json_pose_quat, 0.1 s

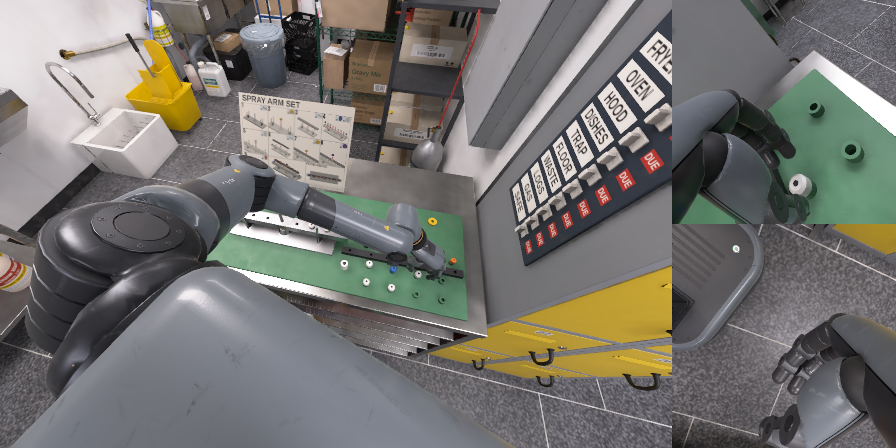R 13 -338 702, -78 0 -62, 62 1 -78, 32, tips 17 23 124, 26 71 125, 6 71 124, -15 71 121. L 470 -42 940, 0 0 -100, -22 98 0, 35, tips 17 -21 124, 26 -72 125, 6 -73 125, -13 -40 67. Base. Head 31 57. Camera 110 35 1619, 46 27 -84, 51 -86 0
{"right": {"position": [0.013, -0.338, 0.702], "rotation": [0.307, -0.635, -0.640, 0.305], "gripper": 0.032, "thumb": [0.017, 0.023, 0.124], "index": [0.026, 0.071, 0.125], "middle": [0.006, 0.071, 0.124], "ring": [-0.015, 0.071, 0.121]}, "left": {"position": [0.470, -0.042, 0.940], "rotation": [0.002, -0.112, 0.994, 0.002], "gripper": 0.035, "thumb": [0.017, -0.021, 0.124], "index": [0.026, -0.072, 0.125], "middle": [0.006, -0.073, 0.125], "ring": [-0.013, -0.040, 0.067]}, "base": [0.000, 0.000, 0.000], "head": [0.533, 1.001]}

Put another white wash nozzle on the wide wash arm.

{"right": {"gripper": 0.031, "index": [0.026, 0.071, 0.124], "middle": [0.006, 0.070, 0.125]}, "left": {"position": [0.470, -0.042, 0.923], "rotation": [0.003, -0.112, 0.994, 0.002], "gripper": 0.013, "thumb": [0.017, -0.033, 0.124], "index": [0.025, -0.062, 0.125], "middle": [0.006, -0.061, 0.125]}}
